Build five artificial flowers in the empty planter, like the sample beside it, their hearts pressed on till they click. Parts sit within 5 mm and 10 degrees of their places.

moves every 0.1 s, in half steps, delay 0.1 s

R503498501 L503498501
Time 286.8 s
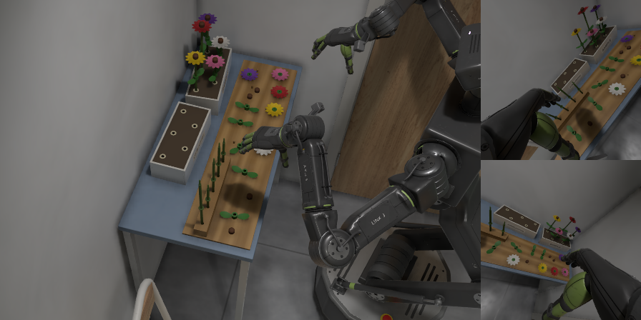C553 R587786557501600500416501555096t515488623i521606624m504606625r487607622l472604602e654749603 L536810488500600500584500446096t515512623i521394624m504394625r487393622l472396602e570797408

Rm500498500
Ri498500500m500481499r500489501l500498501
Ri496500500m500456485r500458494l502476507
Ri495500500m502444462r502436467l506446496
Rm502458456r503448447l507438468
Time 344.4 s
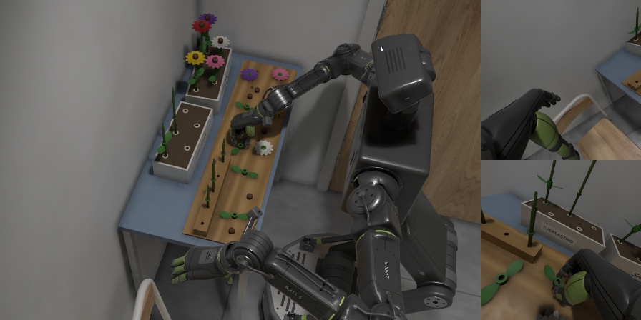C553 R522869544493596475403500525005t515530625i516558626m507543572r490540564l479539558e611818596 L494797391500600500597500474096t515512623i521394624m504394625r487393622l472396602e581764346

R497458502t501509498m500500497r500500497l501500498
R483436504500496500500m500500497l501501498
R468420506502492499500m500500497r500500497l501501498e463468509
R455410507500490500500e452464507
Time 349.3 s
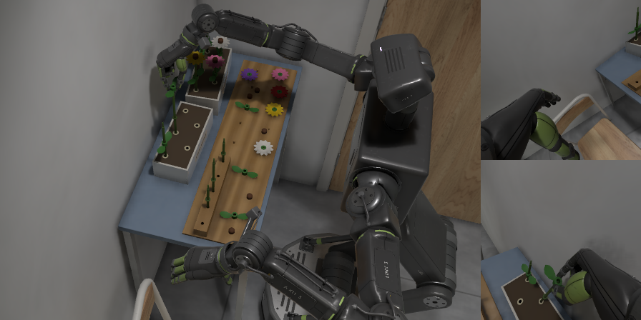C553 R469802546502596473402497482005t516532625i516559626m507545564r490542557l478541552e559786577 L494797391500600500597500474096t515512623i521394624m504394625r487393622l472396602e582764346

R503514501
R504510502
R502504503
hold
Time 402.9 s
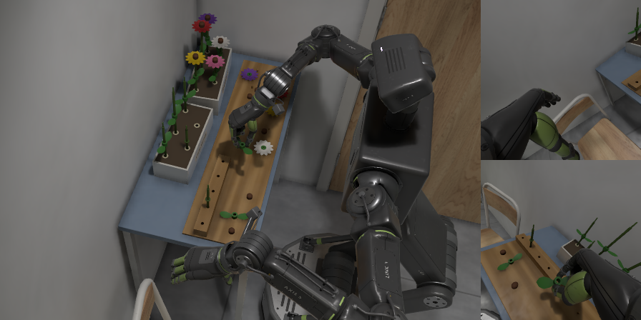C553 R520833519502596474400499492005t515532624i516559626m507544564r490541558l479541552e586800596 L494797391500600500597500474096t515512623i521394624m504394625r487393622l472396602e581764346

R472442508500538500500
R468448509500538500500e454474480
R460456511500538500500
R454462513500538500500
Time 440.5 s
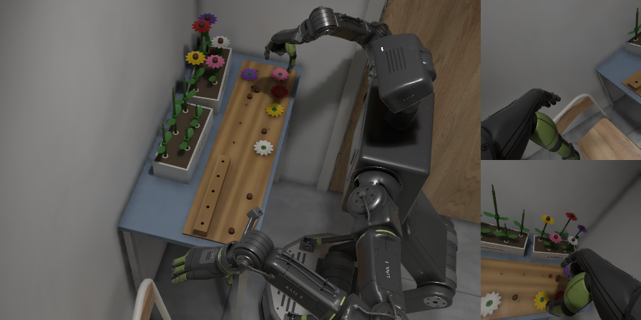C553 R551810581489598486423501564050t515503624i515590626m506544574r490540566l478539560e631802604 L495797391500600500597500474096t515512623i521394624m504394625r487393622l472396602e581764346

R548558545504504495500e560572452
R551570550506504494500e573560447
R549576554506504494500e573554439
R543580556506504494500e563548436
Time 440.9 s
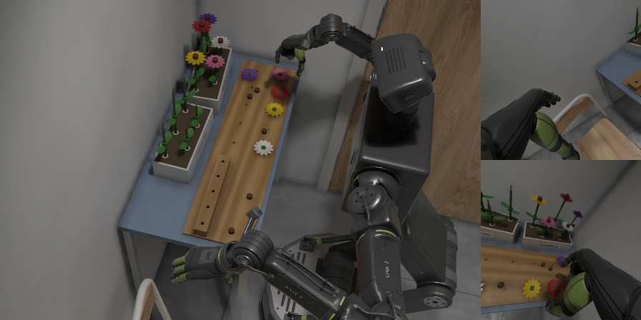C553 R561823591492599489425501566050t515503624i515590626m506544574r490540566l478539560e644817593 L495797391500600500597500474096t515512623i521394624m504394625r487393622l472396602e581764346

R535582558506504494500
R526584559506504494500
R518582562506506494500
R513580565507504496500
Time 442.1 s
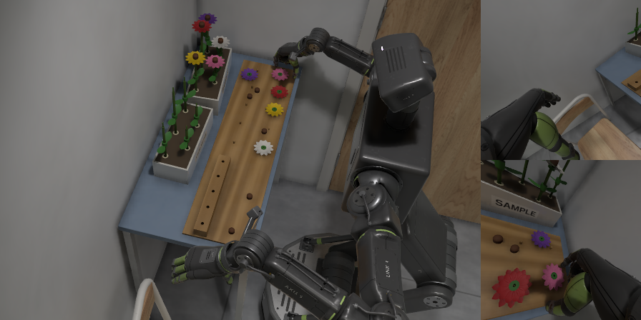C553 R564860628500600498430501571050t515503624i515590626m506544574r490540566l478539560e651828582 L495797391500600500597500474096t515512623i521394624m504394625r487393622l472396602e581764346

R492500510
R496498505
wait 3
R498500501
hold
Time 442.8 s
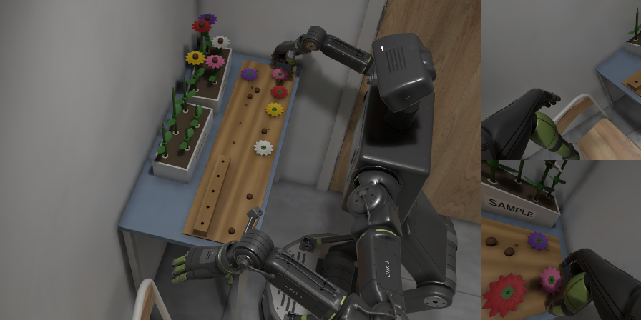C553 R563861630500600499430501572050t515503624i515590626m506544574r490540566l478539560e649827584 L495797391500600500597500474096t515512623i521394624m504394625r487393622l472396602e581764346

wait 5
R497500499
hold
hold
R500498500
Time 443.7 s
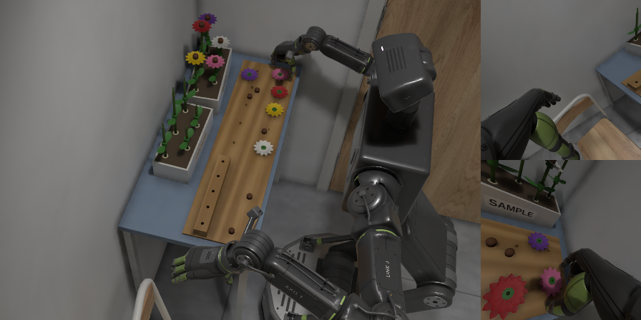C553 R562861630500600499430501572050t515503624i515590626m506544574r490540566l478539560e648827584 L495797391500600500597500474096t515512623i521394624m504394625r487393622l472396602e581764346

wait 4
R494512502502500499500
R490524504503500501500
R492530503
R498528501t500507501i500496500
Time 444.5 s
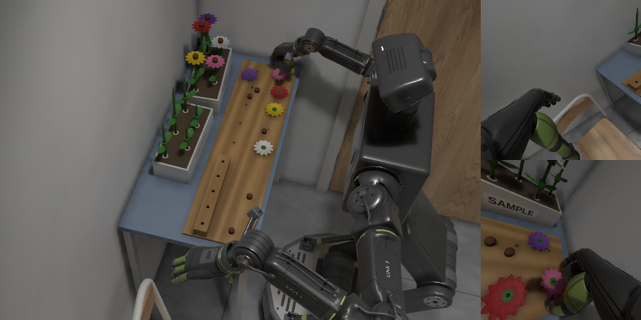C553 R561863630500600500430500572050t515503624i515590626m506544574r490540566l478539560e647828583 L495797391500600500597500474096t515512623i521394624m504394625r487393622l472396602e581764346

R500518500
R500510500t500506500i500496500
Ri500496500
Rt500502500i500496500
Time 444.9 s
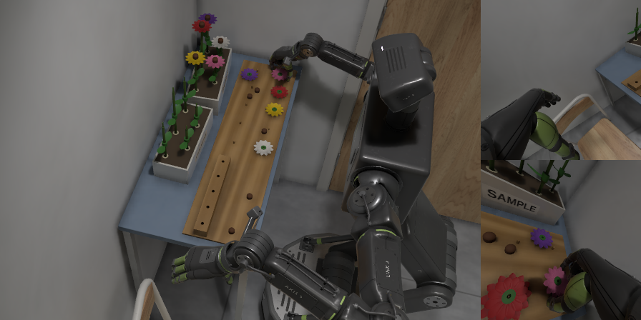C553 R561868631500600500430500572042t515509625i515587626m506544574r490540566l478539560e647830582 L495797391500600500597500474096t515512623i521394624m504394625r487393622l472396602e581764346

Rt500504500i500496500
Rt500503500i500498500l501500499
Rt500507500i500494500m500500497r500500498l501501498
Rr500500497l501500497
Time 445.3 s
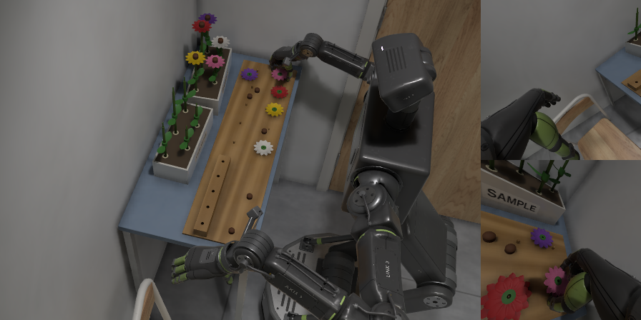C553 R561868631500600500430500572040t515510625i515585626m506544574r490540566l478539560e647830582 L495797391500600500597500474096t515512623i521394624m504394625r487393622l472396602e581764346

Rt500507500i500493500m500500497l501500497
Rm500500497r500500497l500500497
Rm500500497r500500497
Rm500500497l500500498e494510494
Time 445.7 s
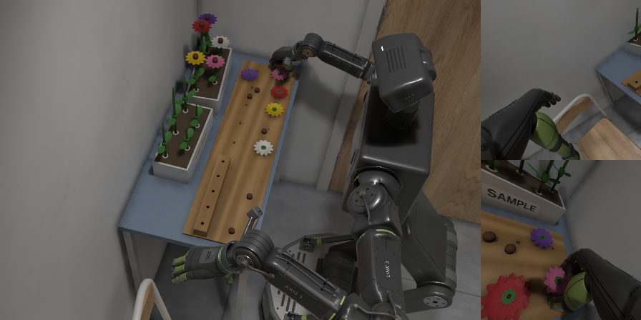C553 R561868631500600500430500572039t515511625i515584626m506544570r490540563l479539556e647830582 L495797391500600500597500474096t515512623i521394624m504394625r487393622l472396602e581764346

Ri501493500m500500497r500500497l501501498e488522484
R499498498e481530477
R498484497502498499500m500500497r500501498l500501498e484518486
R498464494
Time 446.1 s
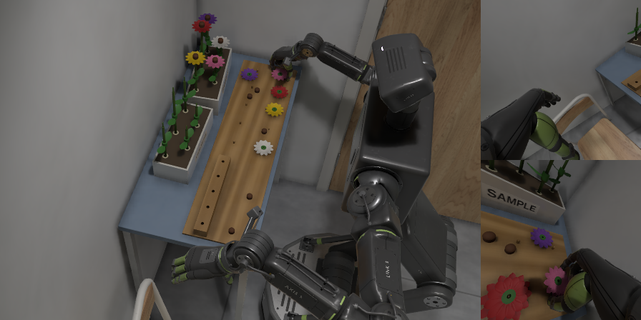C553 R561868631500600500430500572039t515511625i515584626m506544567r490540559l479540554e645834579 L495797391500600500597500474096t515512623i521394624m504394625r487393622l472396602e581764346

R499436487500496500500
R499414477497494499500r499501499l500501499
R496402467499490498500
R491398460500486500500
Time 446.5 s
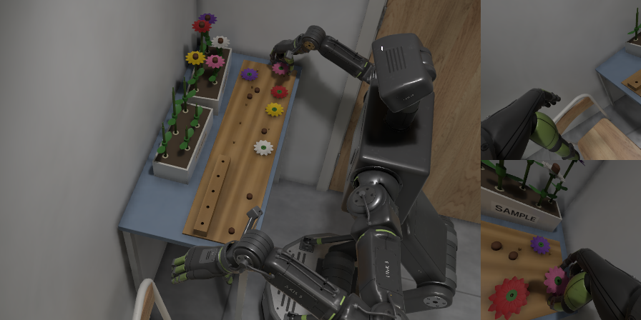C553 R561856627500600500428500570039t515510625i515584626m506544565r490541558l479541552e644832581 L495797391500600500597500474096t515512623i521394624m504394625r487393622l472396602e581764346

R486398456500484500500e493460540
R482400452500484500500e487450546
R479404449498484501500e477448546
R476406447497484499500
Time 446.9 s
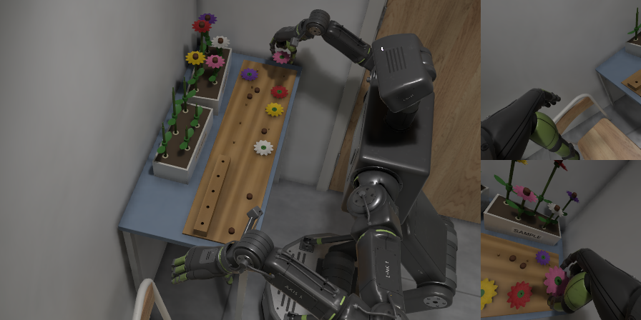C553 R558834618500600501421499561039t515510625i515584626m506544565r490541557l478541552e642823590 L495797391500600500597500474096t515512623i521394624m504394625r487393622l472396602e581764346

R470410441499484498500
R466412439500484500500
R462418437498484501500
R458422434498482501500e469398544
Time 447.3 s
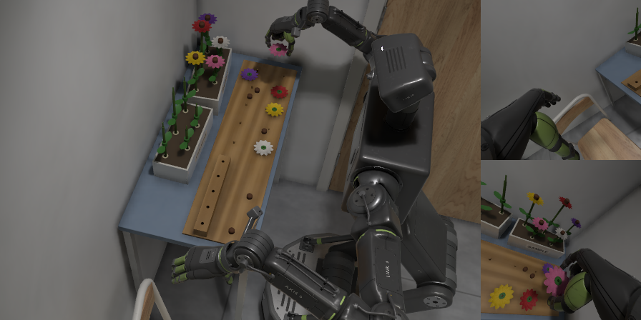C553 R552815605500600501414500551039t515510625i515584626m506544565r490541557l478541552e635810600 L495797391500600500597500474096t515512623i521394624m504394625r487393622l472396602e581764346

R460434440498484501500e483384537
R467452452498490501500e473422522
R471462459498492501500e448484507
R469464458498490501500e425520501
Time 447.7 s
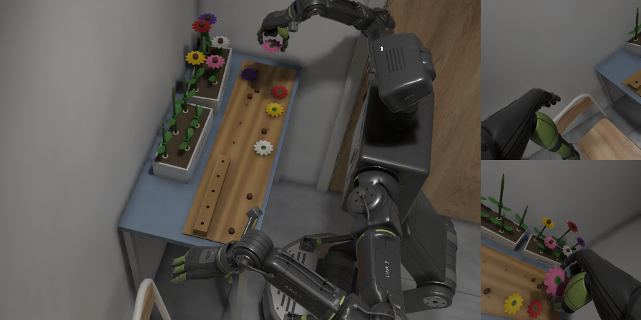C553 R545801593501600501410500543039t515510625i515584626m506544565r490541557l478541552e629790607 L495797391500600500597500474096t515512623i521394624m504394625r487393622l472396602e581764346

R457458447499488503500e404516495
R445454428498484501500e389494490
R437450419500484500500e393468488
R434456419501484502500e404452483
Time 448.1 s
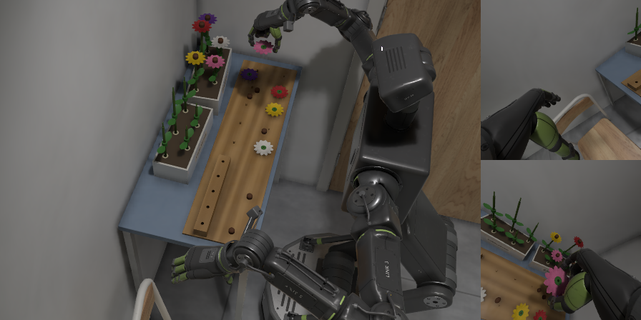C553 R536793581500600500406500534039t515510625i515584626m506544565r490541557l478541552e609792606 L495797391500600500597500474096t515512623i521394624m504394625r487393622l472396602e581764346

R432464420501484502500e417452482
R432474420498484501500e422446474
R430482419498484501500e427456471
R426490421499484503500e423474461
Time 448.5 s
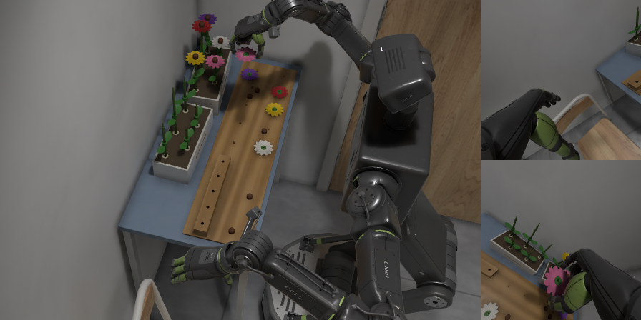C553 R521786563501600500403501523039t515510625i515584626m506544565r490541557l478541552e589781601 L494797391500600500597500474096t515512623i521394624m504394625r487393622l472396602e581764346

R424502425501484502500e419492452
R422512426501484502500e423500447
R423524431498484501500e433504448
R421532436498484501500
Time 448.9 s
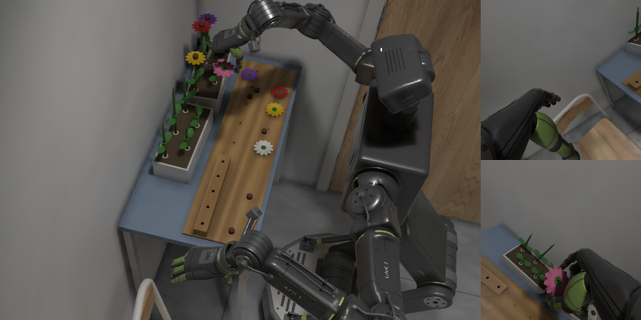C553 R504786547501600501401501511039t515510625i515584626m506544565r490541557l478541552e573778591 L494797390500600500597500474096t515512623i521394624m504394625r487393622l472396602e581765346

R424546444499482503500t501507500r500501500
R427558452499482503500
R431570463499484503500e464542454
R438576473498486501500
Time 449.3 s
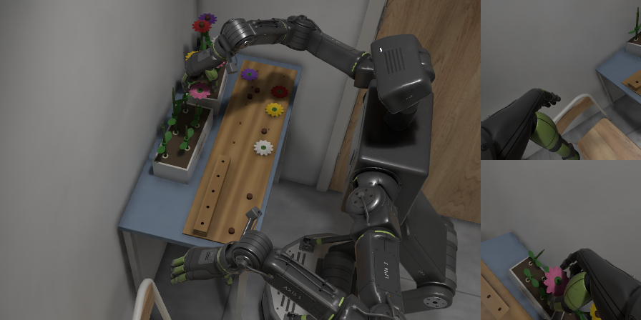C553 R487796534501600500400501498038t515511625i515584626m506544565r490542557l478541552e561781581 L494797390500600500597500474096t515512623i521394624m504394625r487393622l472396602e581765346

R450576485498486501500
R462568496501488502500
R473556503501490502500
R483544504498492501500
